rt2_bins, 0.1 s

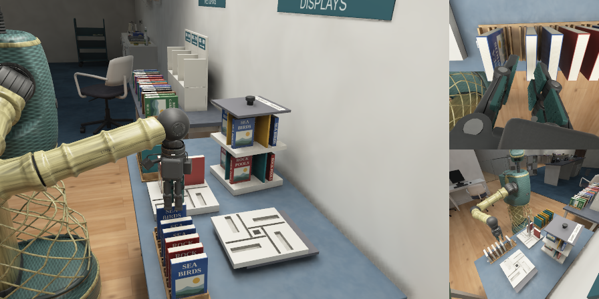R 499 -734 201, 0 1 -100, -40 -91 -1, 27. Base. Camera 275 -1562 725, 38 84 -39, 92 -40 4

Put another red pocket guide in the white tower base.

0 126 108 126 129 128 144 194 128 128 128
